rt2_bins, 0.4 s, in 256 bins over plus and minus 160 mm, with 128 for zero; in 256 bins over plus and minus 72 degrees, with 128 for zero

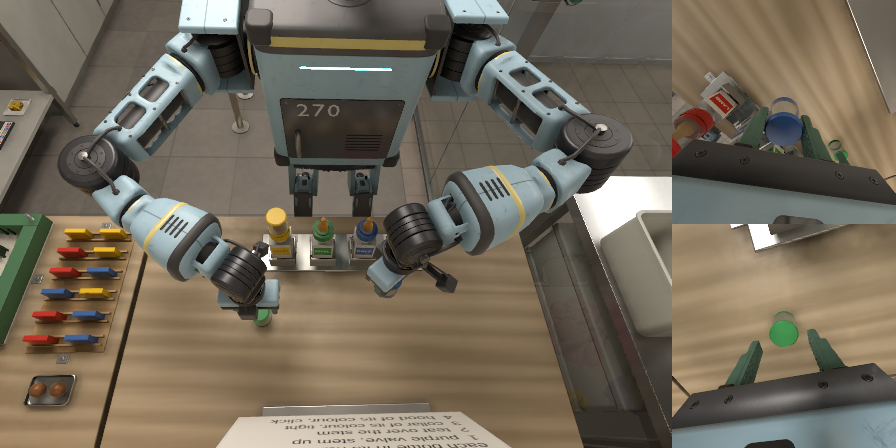R 461 -184 84, 0 0 -100, 0 100 0, 64. L 441 90 190, 1 1 -100, 64 -77 0, 44. Base. Camera 678 -50 863, -48 5 -88, 2 100 4

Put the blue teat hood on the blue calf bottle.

0 128 128 128 128 128 128 106 66 114 161 127 128 129 176 128 128 128
